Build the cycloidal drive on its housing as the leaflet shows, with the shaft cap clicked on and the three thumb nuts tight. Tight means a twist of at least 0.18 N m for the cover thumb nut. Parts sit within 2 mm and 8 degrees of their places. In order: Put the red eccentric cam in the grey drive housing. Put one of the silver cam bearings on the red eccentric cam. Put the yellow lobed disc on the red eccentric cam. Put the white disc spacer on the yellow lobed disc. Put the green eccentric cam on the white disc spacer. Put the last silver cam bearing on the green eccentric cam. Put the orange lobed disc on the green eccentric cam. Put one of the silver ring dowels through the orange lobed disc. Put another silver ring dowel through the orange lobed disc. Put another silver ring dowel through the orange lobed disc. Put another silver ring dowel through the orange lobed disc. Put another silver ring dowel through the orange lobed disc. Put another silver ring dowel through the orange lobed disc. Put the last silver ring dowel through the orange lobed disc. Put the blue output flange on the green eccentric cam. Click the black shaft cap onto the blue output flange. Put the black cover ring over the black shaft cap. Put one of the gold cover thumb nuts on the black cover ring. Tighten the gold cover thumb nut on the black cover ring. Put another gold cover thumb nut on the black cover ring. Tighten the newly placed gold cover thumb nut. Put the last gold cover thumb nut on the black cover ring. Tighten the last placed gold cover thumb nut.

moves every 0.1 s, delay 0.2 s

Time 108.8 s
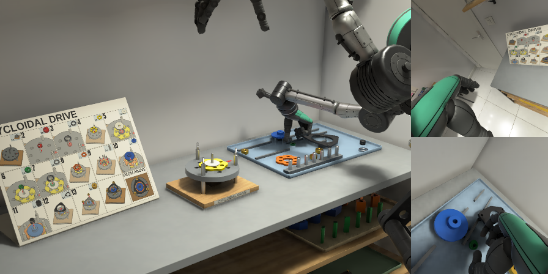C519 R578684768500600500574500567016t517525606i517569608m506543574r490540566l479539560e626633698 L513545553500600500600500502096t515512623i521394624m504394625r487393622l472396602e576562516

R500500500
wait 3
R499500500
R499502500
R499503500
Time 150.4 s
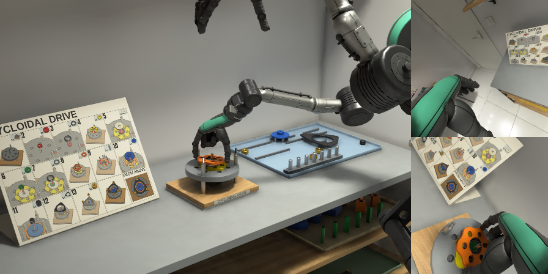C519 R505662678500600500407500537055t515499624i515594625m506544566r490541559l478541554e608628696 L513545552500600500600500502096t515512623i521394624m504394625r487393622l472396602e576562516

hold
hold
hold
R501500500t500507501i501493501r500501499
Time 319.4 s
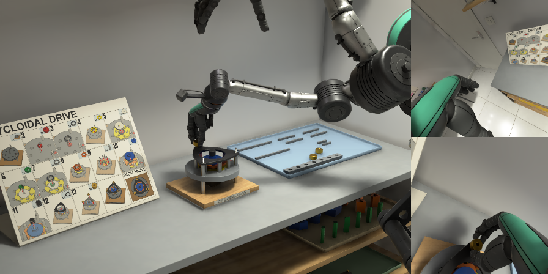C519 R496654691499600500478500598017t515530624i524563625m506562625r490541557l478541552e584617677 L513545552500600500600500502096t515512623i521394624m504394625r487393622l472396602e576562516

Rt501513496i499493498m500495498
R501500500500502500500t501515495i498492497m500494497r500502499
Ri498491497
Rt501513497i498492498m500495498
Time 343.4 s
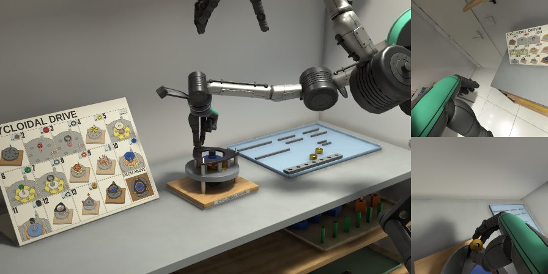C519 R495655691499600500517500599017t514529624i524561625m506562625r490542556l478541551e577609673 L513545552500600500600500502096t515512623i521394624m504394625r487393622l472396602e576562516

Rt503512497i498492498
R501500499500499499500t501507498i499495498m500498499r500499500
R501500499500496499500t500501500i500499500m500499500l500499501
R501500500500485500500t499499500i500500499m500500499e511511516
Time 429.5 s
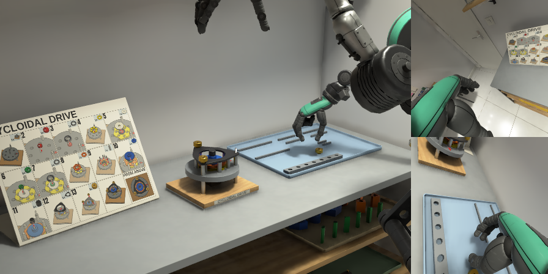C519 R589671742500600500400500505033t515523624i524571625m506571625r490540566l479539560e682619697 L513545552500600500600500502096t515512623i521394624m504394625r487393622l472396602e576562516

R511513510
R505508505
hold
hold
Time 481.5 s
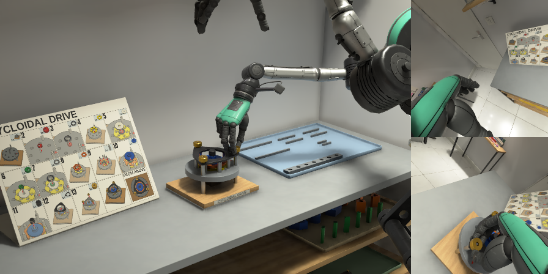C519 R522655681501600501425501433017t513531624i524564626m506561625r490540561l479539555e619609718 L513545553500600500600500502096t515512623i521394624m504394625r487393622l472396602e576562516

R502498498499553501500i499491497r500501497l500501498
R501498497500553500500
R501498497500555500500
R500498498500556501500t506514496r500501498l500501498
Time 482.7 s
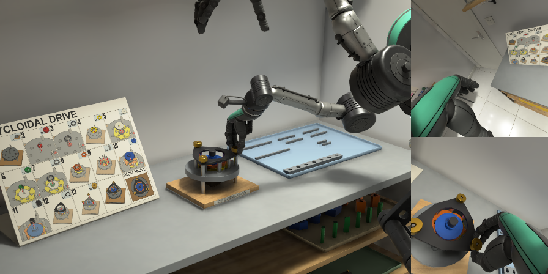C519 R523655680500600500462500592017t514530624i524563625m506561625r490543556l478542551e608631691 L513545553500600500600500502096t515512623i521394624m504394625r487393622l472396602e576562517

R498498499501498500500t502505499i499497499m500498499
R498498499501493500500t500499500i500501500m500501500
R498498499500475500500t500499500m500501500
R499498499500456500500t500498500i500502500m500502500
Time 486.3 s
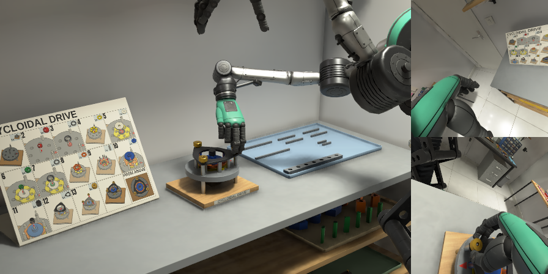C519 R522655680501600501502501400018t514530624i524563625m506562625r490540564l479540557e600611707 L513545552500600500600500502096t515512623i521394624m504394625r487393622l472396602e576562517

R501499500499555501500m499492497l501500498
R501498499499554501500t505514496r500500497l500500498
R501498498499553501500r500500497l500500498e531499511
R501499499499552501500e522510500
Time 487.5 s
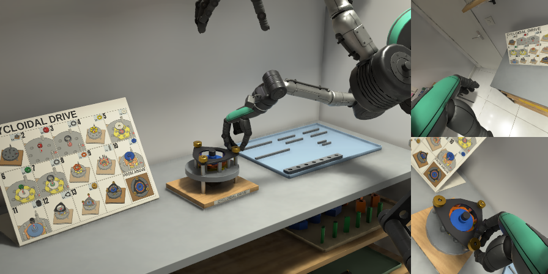C519 R524655682500600499429501571009t509535622i524562625m506556622r490542557l478542551e616628700 L513544553500600499600500502096t515512623i521394624m504394625r487393622l472396602e576562517

R496497493501521500500i499492498
R496498496501506500500t507510498i499492498m500497499r499501499
hold
R497498497i499492498m500498500
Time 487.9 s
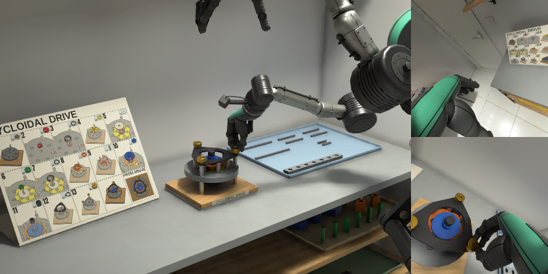C519 R524655680500600500462500592003t507538621i523559625m506554622r490542556l478542551e608631690 L513545552500600500600500502096t515512623i521394624m504394625r487393622l472396602e576562516

Rt509507498i499493498m500500501r500500501
R497499498t508499501i500500499m501507502r500499504l501499503
Rt507489502i500507500m501514502r501498509l501497505
Rt506487502i500510500m501515502r500499506l500498504
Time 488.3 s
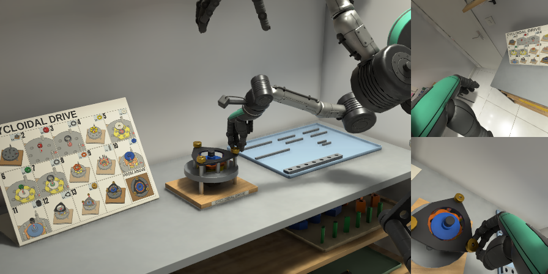C519 R524655680500600500462500592004t507538622i524559625m506554623r490542557l478542552e608631690 L513544553500600500600500502096t515512623i521394624m504394625r487393622l472396602e576562516

Rt508486503i500510501
Rt509489502i500505501r500500502l500500502
Rt507493501i500501500
R499500498500498500500t502499500r500500502
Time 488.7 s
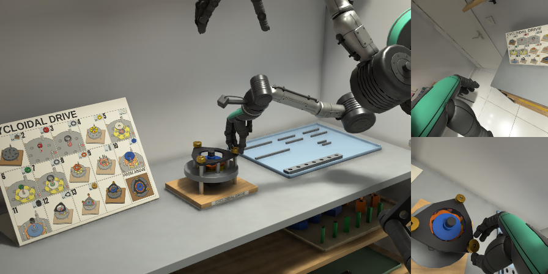C519 R523655680500600500461500592031t515523625i524570626m507569625r490541563l478539556e607631690 L513545552500600500600500502096t515512623i521394624m504394625r487393622l472396602e576562516

R498499494500493500500t499503500r500500502l501500502
R498499493500482500500t497504500
R499500497500467500500
R500499499500456500500l500500501
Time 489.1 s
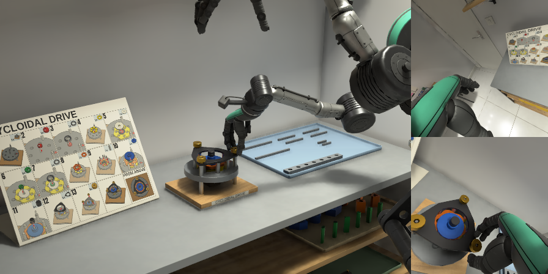C519 R522655678500600500450500587031t516523625i524569625m507569625r490541566l479539559e609631692 L513545552500600500600500502096t515512623i521394624m504394625r487393622l472396602e576562516

R501499500500452500500e528482538
R501499500500452500500
R500499500500453500500
R500499500499463501500
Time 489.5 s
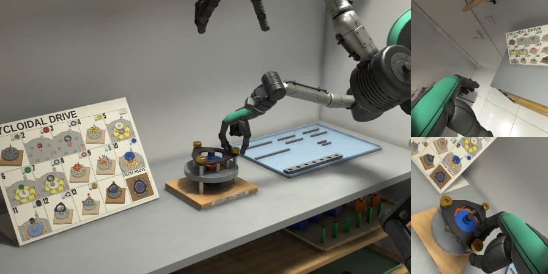C519 R522655678501600501407501537030t515524625i524569625m507569625r490541566l479539559e619624706 L513544553500600500600500502096t515512623i521394624m504394625r487393622l472396602e576562516

R500498500499481501500
R500499500
hold
hold
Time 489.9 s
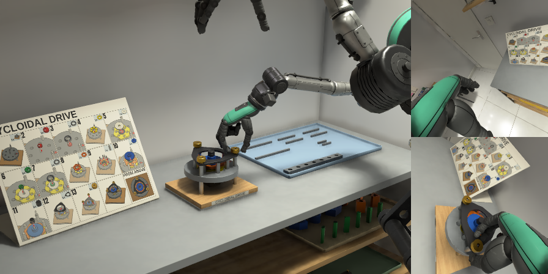C519 R522655678500600500400500504030t515524625i524569625m507569625r490541566l479539559e623619712 L513545552500600500600500502096t515512623i521394624m504394625r487393622l472396602e576562516

R500500501500501500500t500506499i500496500m500496500
R501500502500502500500
R501500501t500506500i500496500m500495500
Rt500504500i500496500m500495500
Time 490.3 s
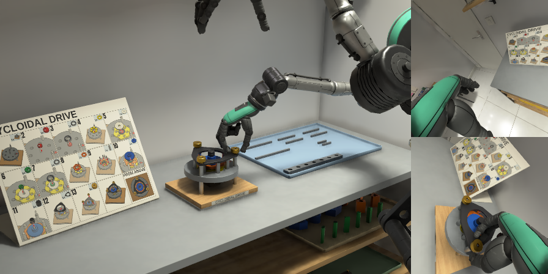C519 R522655679500600500400500506023t515528624i524566625m507566625r490541566l479539559e623620712 L513545552500600500600500502096t515512623i521394624m504394625r487393622l472396602e576562516

Rt500498500i500496500m500495500
Rt500501500i499500500m500499500
R500500500500501500500t501512497i499496499m499495498r500500498l500500499
R501500500500503500500t502524492i498491497m499491495r500500497l501500497
R501500500500509500500t503531488i498486495m499487494
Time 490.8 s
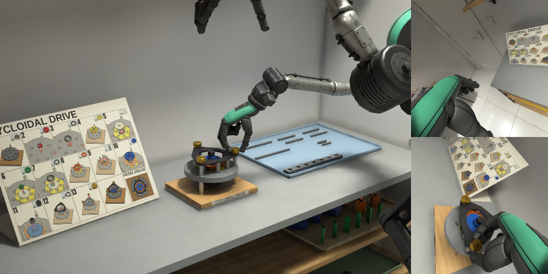C519 R522655679500600500400500507020t515529625i523564625m507564626r490541566l478539559e623620712 L513545552500600500600500502096t515512623i521394624m504394625r487393622l472396602e576562516

R500499500500516500500t503529488r500500497
R499499500500519500500i498485495m500486494r500500497l501500498
R500499500500519500500t505525491i499488496m500487495l501500498
R500499500500519500500t507527490i498488496m499486494r500500497l500500498
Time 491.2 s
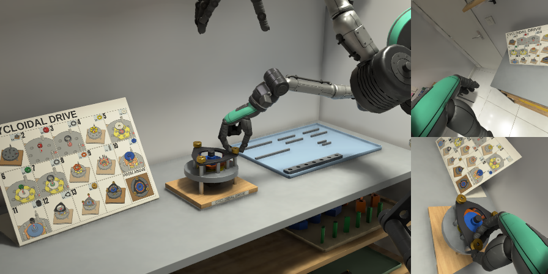C519 R522655678500600500403500526016t512532624i523563625m506563625r490541562l479539556e622623709 L513545552500600500600500502096t515512623i521394624m504394625r487393622l472396602e576562516

R500499501500519500500t508528489i498488496l500500498
R500499501500519500500t510528489m498485493r500500497l500500498
R500499501500519500500l500501498
R501499501500519500500t512528489r500501497
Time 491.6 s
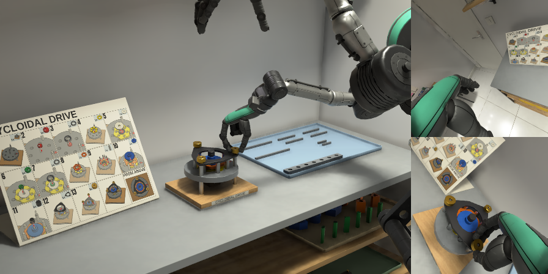C519 R522655678500600500414500551016t509532624i524561625m506564625r490540559l479539554e618627703 L513545552500600500600500502096t515512623i521394624m504394625r487393622l472396602e576562516

R500499501500518500500
R500499501500514500500t514527489i496488496l500501499
R500499501500510500500
R501499501500508499500t516528488i496488495r499501499l500501499
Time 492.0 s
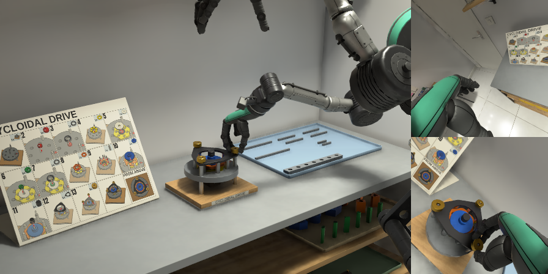C519 R522655678500600500429500570014t508533623i525561625m505563625r490541557l479540552e614629698 L513545552500600500600500502096t515512623i521394624m504394625r487393622l472396602e576562516

R501499501500507499500
R501500501501507500500
R501499500500498500500t518528488r500501500
hold
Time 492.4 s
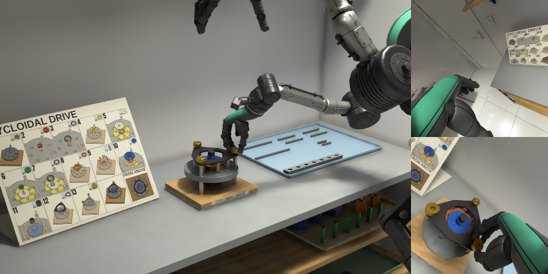C519 R522655678500600500436500577014t508533623i525561625m505563625r490542556l478541551e612630695 L513545552500600500600500502096t515512623i521394624m504394625r487393622l472396602e576562516

hold
hold
Rt519528488i496486495m501485493
Rt510514496i498493498m501492497
Rt499500500i500499500m499500500
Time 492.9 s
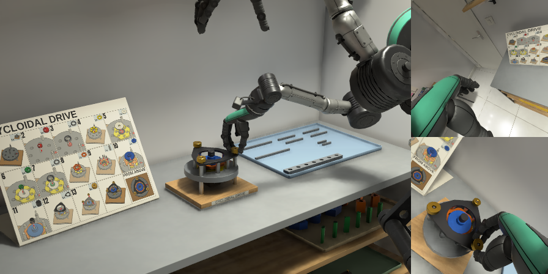C519 R522655678500600500432500574015t509533623i525562625m505564625r490543556l478541551e613630696 L513545552500600500600500502096t515512623i521394624m504394625r487393622l472396602e576562516

Rt500499500i500501500m499501500
R500500500t500499500i500501500m499501500
Rt501499500i500502500m500502500
Rt501498500i500502500m500503500
Rt504493500i499506500m501505500r500499502l500500502
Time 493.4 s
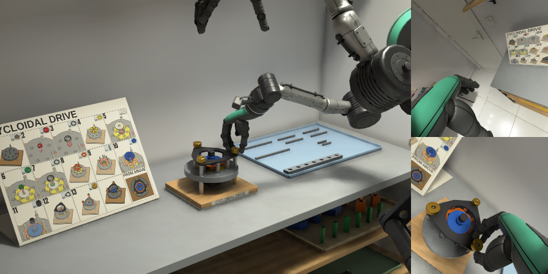C519 R522655678500600500433500574019t508530624i525564625m505566625r490543556l478541551e613630696 L513545552500600500600500502096t515512623i521394624m504394625r487393622l472396602e576562516

Rt505493501m501503500r500498506l500499503
Rt505495501i499503500m501501500r500499505l501498506
hold
Rt502500500m501500500r500500502l500500503
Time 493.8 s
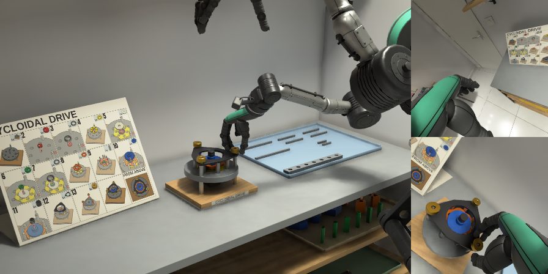C519 R522655678500600500433500574031t513524624i524570625m506570625r490541561l478540554e613630696 L513545552500600500600500502096t515512623i521394624m504394625r487393622l472396602e576562516

Rr500500502l500500502
Rt501501500r500500502l500500502
Rr500500502
Rr500500502
R500497500l501500501
R500492500r500499501
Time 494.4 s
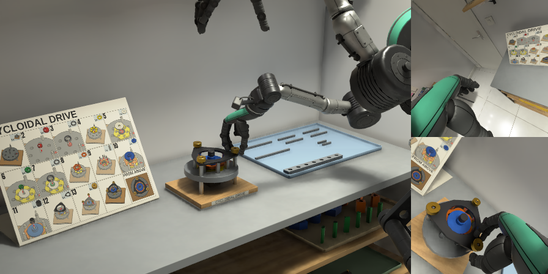C519 R522655678500600499433500574030t515524624i524569625m506569625r490541564l478539559e613630696 L513545552500600500600500502096t515512623i521394624m504394625r487393622l472396602e576562516

R501484500r500499501
R501478501
R502472505
R504468513
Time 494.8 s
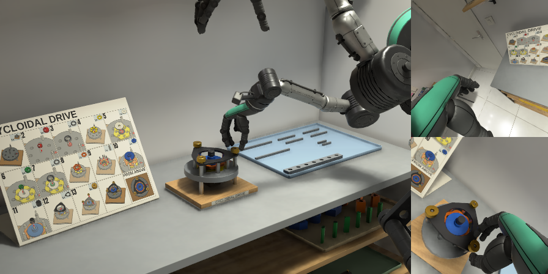C519 R522649678500600499433500574030t515525624i524569625m506569625r490540566l479539560e611629696 L513545552500600500600500502096t515512623i521394624m504394625r487393622l472396602e576562516

R507470525
R511477536
R513483542
R512486543e519488523
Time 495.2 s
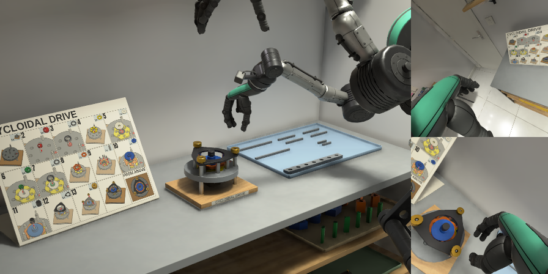C519 R525637688500600499433500574030t515525624i524569625m506569625r490540566l479539560e612625702 L513545552500600500600500502096t515512623i521394624m504394625r487393622l472396602e576562516

R511487539
R509489534
R508491527
R506493520
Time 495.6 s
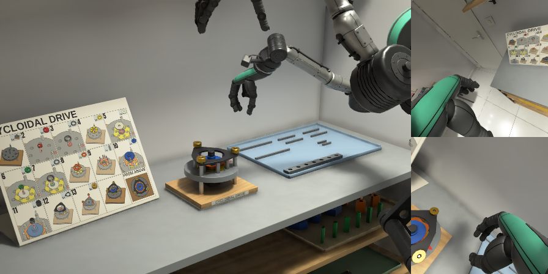C519 R530632705500600499433501574030t515525624i524569625m506569625r490540566l479539560e619621709 L513545553500600500600500502096t515512623i521394624m504394625r487393622l472396602e576562516

R504496512
R502498506
hold
hold
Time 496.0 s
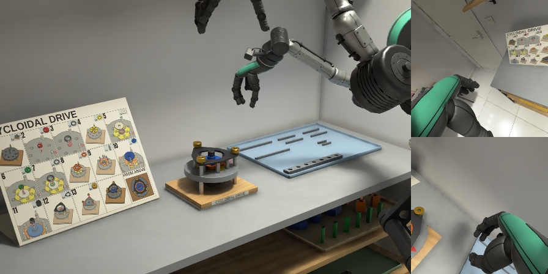C519 R531630711500600499433501574030t515525624i524569625m506569625r490540566l479539560e622620711 L513545552500600500600500502096t515512623i521394624m504394625r487393622l472396602e576562516

hold
hold
hold
R500500500
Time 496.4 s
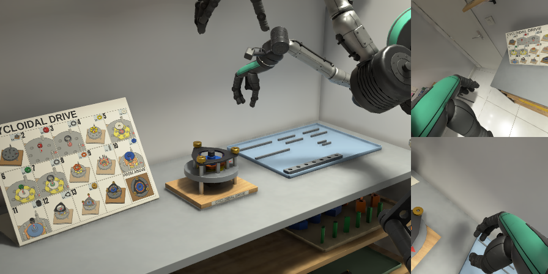C519 R531630711500600499433501574030t515525624i524569625m506569625r490540566l479539560e622620711 L513545552500600500600500502096t515512623i521394624m504394625r487393622l472396602e576562516

hold
hold
hold
hold
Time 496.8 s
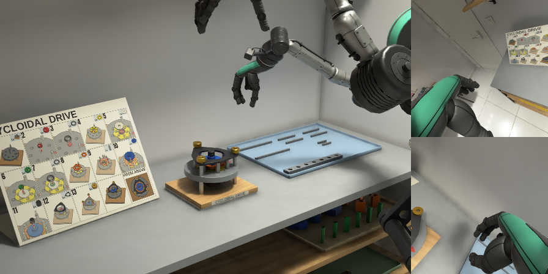C519 R531630711500600499433501574030t515525624i524569625m506569625r490540566l479539560e622620711 L513545552500600500600500502096t515512623i521394624m504394625r487393622l472396602e576562516

done
